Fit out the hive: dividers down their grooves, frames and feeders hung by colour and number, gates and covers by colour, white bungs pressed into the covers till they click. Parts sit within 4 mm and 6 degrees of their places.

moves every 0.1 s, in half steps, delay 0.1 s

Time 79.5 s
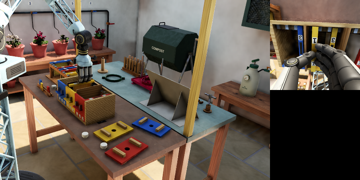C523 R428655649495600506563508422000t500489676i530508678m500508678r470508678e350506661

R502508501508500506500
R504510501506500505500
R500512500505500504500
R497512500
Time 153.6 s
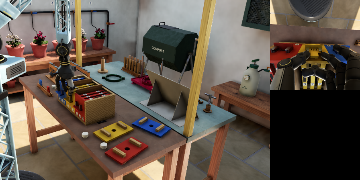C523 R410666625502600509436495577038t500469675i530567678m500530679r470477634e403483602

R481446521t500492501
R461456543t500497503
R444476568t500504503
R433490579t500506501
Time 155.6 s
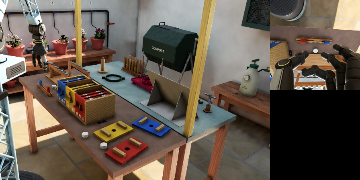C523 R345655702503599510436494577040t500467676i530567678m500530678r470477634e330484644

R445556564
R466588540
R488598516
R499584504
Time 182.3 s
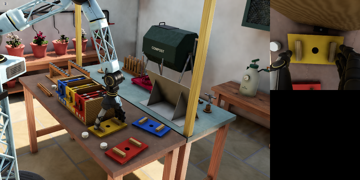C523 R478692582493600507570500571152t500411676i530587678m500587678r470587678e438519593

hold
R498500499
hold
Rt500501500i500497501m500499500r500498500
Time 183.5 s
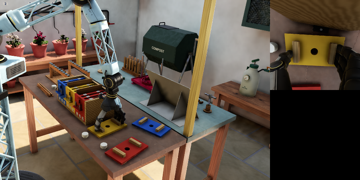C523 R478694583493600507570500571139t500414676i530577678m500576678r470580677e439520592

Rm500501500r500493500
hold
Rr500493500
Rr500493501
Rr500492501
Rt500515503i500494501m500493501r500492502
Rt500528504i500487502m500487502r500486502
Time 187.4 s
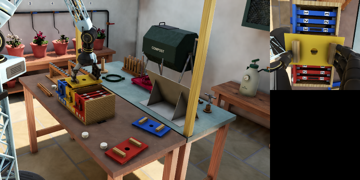C523 R434647642487598516578500563134t500417675i530575678m500574678r470574677e387479616

R505510504
R503510502500498500500
R502510501
R500510500
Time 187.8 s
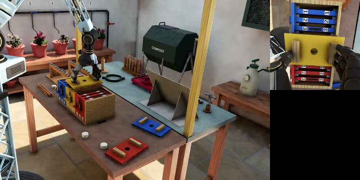C523 R434649642487598516577500564134t500417675i530575678m500574678r470574677e389481617

R502508497
R502506494500500497500
R500504497492500491500
R495506503484500488500
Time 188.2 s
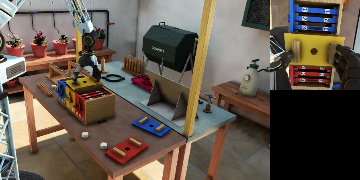C523 R435651642488598515577499564134t500417675i530575678m500574678r470574677e390482617

R494508508486500489500e467506535
R496510505e493506512
R501510498e508506499
R500510500e511506499
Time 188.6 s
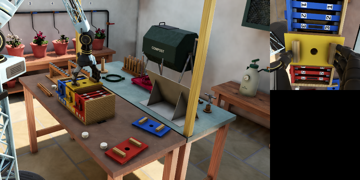C523 R434653643494600508577500564134t500417675i530575678m500574678r470574677e385483623

R499510502
R500510500
R500508500
R499504502
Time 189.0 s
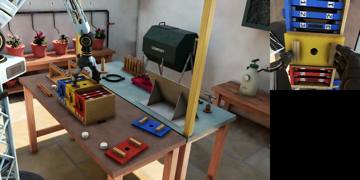C523 R434655642494600507577500564134t500417675i530575678m500574678r470574677e387484623

hold
hold
R501502498t500532504i500484502m500483502r500480502
Rt500514503i500493501m500492501r500491501
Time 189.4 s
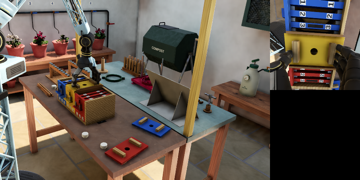C523 R434656643495600508577499564134t500417675i530575678m500574678r470574677e388484623

Rt500499500i500500501m500501500r500500501
Ri500501500r500501500
Rm500501500
Rt500500501i500501500r500501500
Rt500499500i500502500m500502500r500502500
Rt500496500i500506500m500507500r500506500
Rt500494500i500508500m500510500r500513500
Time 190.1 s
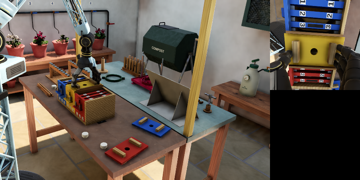C523 R434656642495600508577499564140t500414675i530578678m500577678r470576677e388484623

Ri500508500m500509500r500510501
Rt500499501m500504500r500507501
Rt500502501r500500501
hold
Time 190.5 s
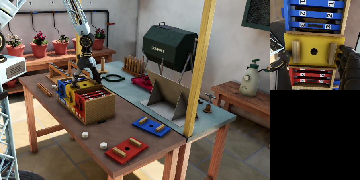C523 R434656642494600508577500564152t500408675i530587678m500588678r470589678e388485623

R500486500r500498500
R500468500r500498500
R516458492500506500500r500499500
R542462482498516499500
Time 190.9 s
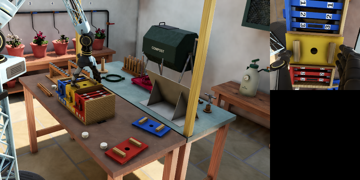C523 R434654642494600508577500564152t500410676i530588678m500587678r470587678e386483622

R573476468498526499500
R593490459498532499500
R604498452497536500500
R608502450496538499500
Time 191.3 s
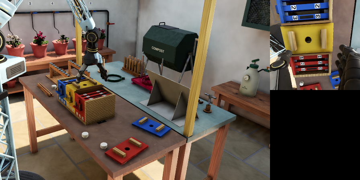C523 R445648638496600508585499553152t500410676i530588678m500587678r470587678e388483620

R608500453497538498500e543536511
R607500451497538498500e544540512
R607500451497538498500e547542509
R608502450497540498500e550544504
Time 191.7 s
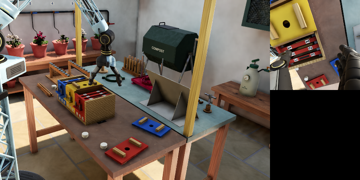C523 R470647626498600506597500525152t500410676i530588678m500587678r470587678e397490622

R608500450498538499500e552548502
R607500451498538499500
R608500453497538498500
R608500453497538498500
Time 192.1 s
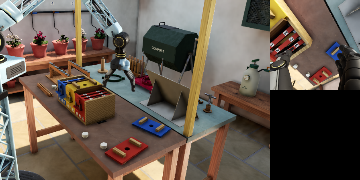C523 R489647617499600505600501501152t500410676i530588678m500587678r470587678e408501623

R607500451498538499500
R608500450498538499500
R608502450498538499500
R607502451497538500500e560576481
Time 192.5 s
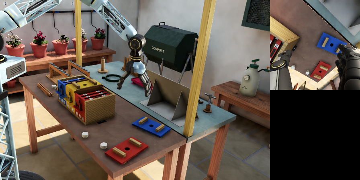C523 R514647605500600502595501470152t500410676i530588678m500587678r470587678e421513620

R603514453497536500500e561584477
R597532457498534499500e563590468
R573564466498526499500
R540594481500516497500
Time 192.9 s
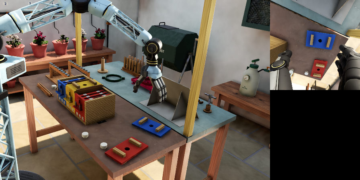C523 R536650595499600500584501446152t500410676i530588678m500587678r470587678e434531615

R514614495
R502618501
R498604499
R497582500e512552501
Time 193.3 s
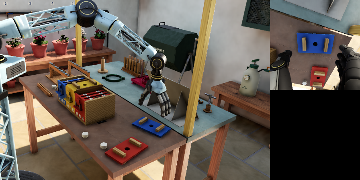C523 R541671592499600499580500440152t500410676i530588678m500587678r470587678e442548611

R497548500
R497520500
hold
hold
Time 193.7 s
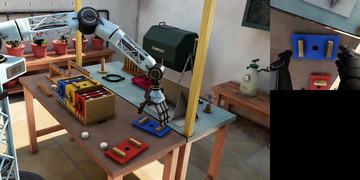C523 R541683592500600500580500440152t500410676i530588678m500587678r470587678e444556611

hold
hold
R502516501
R503534500
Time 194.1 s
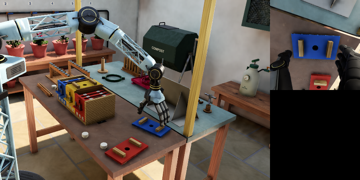C523 R541683592500600500580500440152t500410676i530588678m500587678r470587678e443555611

R503542500
R503536500
R500532500
R498528499
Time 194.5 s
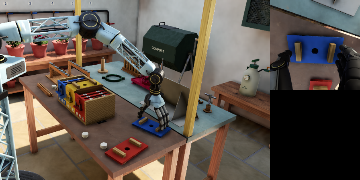C523 R542691592500600500580500440152t500410676i530588678m500587678r470587678e445561610

R498518499
hold
hold
hold
Rt500502500i500498500m500497500r500498500
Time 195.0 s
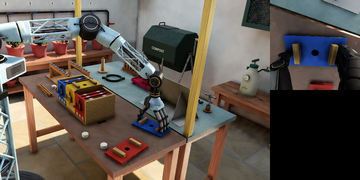C523 R542694592500600500580500440152t500410676i530588678m500587678r470587678e446564609

Rt500505500i500495500m500494500r500495500
Rt500505500i500495500m500494500
Rt500504500i500495500m500495500r500496500
Rt500504500i500495500m500494500r500496500
Ri500495500m500495500r500496500
Rt500503500i500496500m500500501r500496500
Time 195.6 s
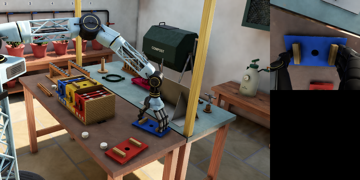C523 R542694592500600500580500440140t500416676i530580678m500579678r470580678e446564609

Rt500498500i500495500m500501500r500496500
Rt500500501i500499500m500499500r500501500
Rt500513503i500495501m500492501r500495501
Rt500527504i500490502m500486502r500489502
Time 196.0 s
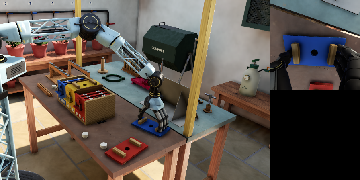C523 R542694592500600500580500440141t500415676i530577678m500578678r470577678e446564609

Rt500536504i500484503m500482503r500483503
R500498500t500533504i500483503r500482503
R500494500t500533503i500481503m500480503r500481503
R500484500
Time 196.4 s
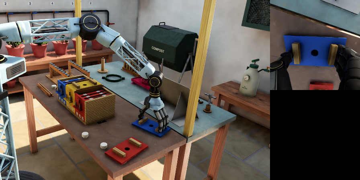C523 R542694592500600500580500440135t500419677i530577678m500577678r470577678e445564609

R500464500m500480502
R500442500
R500414500
R502392501e480432512
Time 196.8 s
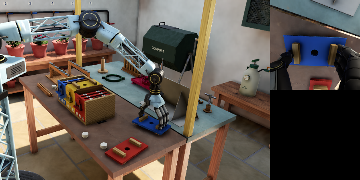C523 R542690592500600500580500440134t500419676i530577678m500577678r470577678e445559610

R502382501
R500382503
R500384500
R496384502499498502500
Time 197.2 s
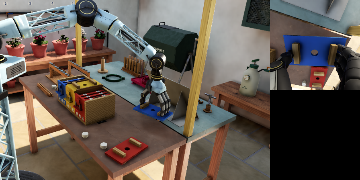C523 R542665592501600500580499440134t500419676i530576678m500576678r470577678e440544612

R475396513499492502500e465430516
R451414530499486502500e451424530
R425448548499478502500e441426540
R407476554499474502500e435430543
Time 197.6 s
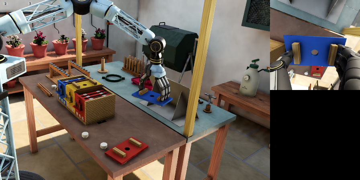C523 R537644595500600500583499444134t500419676i530576678m500576678r470577678e433528615

R399496558500472503500e433438544
R398498559502470501500
R398500559499470502500
R399498558499470502500
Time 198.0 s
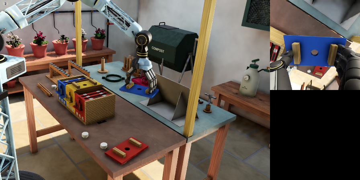C523 R517641607500600500592500462134t500419676i530576678m500576678r470577678e419514623

R399498558499472502500
R399498558499472502500e433454524
R399498558499472502500e434458522
R400498559500470503500e436458516
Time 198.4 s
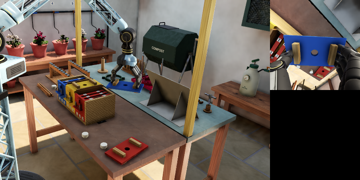C523 R496641619501600500598499482134t500419676i530576678m500576678r470577678e405502628

R399498558500470503500e437460512
R400498556500472503500e436462511
R399498558500472500500
R399498558500472500500
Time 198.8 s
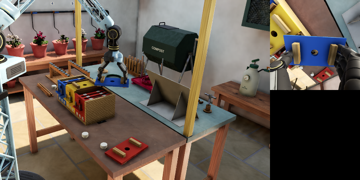C523 R478642630500600500600500501134t500419676i530576678m500576678r470577678e391494632

R399498558499470502500
R399498558500470503500
R399500558500470503500
R400500556500472500500
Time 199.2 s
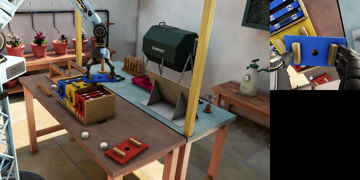C523 R455642644500600500597500525134t500419676i530576678m500576678r470577678e378487632

R400498559500472500500e439480510
R399498558499472502500e440484509
R399498558500472503500e442484506
R401502555500472503500
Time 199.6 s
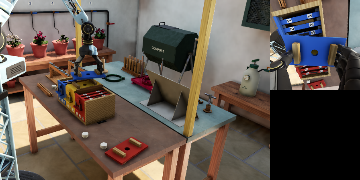C523 R434642656501600500590500544134t500419676i530576678m500576678r470577678e366482634

R408510552502474501500
R420524547500476500500
R449540529500484500500
R475550513
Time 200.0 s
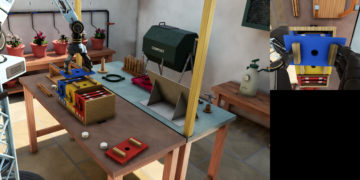C523 R415644667501600500580500560134t500419676i530576678m500576678r470577678e356481636

R496534502
R500512500
R498498499502500501500
hold
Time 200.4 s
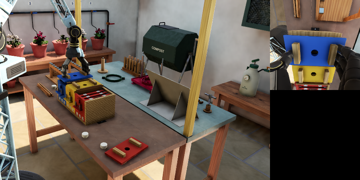C523 R412651669500600500578500563134t500419676i530576678m500576678r470577678e358484640

hold
hold
R503502500
R504508501
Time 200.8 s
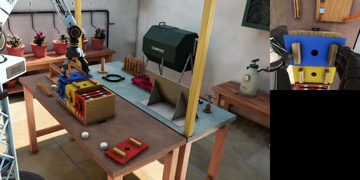C523 R412651669500600500578500563134t500419676i530576678m500576678r470577678e359484639

R506512499
R502510497
R501510496
R502510497
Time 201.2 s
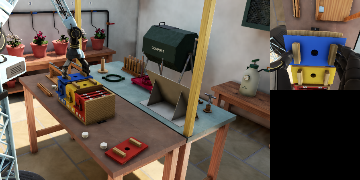C523 R413653669500600500578500563134t500419676i530576678m500576678r470577678e360486640

R501510498
R501510498
R501510498
R500508500
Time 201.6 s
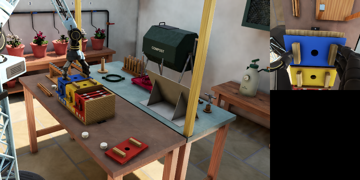C523 R413655668500600500578500563134t500419676i530576678m500576678r470577678e362487641

hold
R500498500
hold
hold
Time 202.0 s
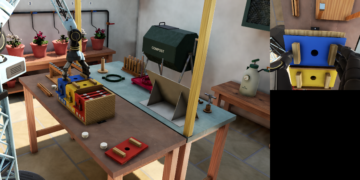C523 R413656668500600500578500563134t500419676i530576678m500576678r470576678e362487641

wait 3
R500500500t500521503i500488502m500487502r500488502
Rt500505501i500497501m500497501r500497501
Rt500499500i500501500m500501500r500501500
hold
Rt500500501i500501500m500501500r500501500
Rt500500501i500501500m500501500r500501500
Rt500498500i500504500m500504500r500504500
Rt500494500i500507500m500508500r500507500
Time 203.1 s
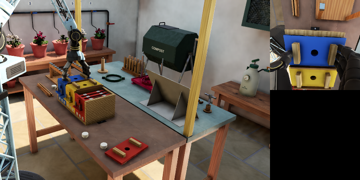C523 R413656668500600500578500563140t500415676i530579678m500579678r470579678e362487641

Rt500494500i500508500m500508500r500507500
Rt500497500i500505500
Rr500502500
hold
R498494499
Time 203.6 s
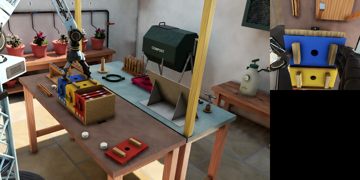C523 R413656668500600500578500563152t500410676i530587678m500588678r470587678e362487641

R500478500
R505462494
R520458475
R535466449500498500500
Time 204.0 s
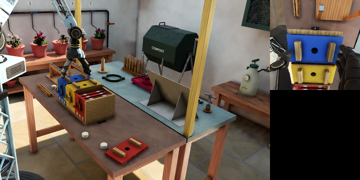C523 R413652668500600500578500563152t500410676i530587678m500588678r470587678e361485639

R552482427500496500500
R563494413
R567500405499496502500
R568498403
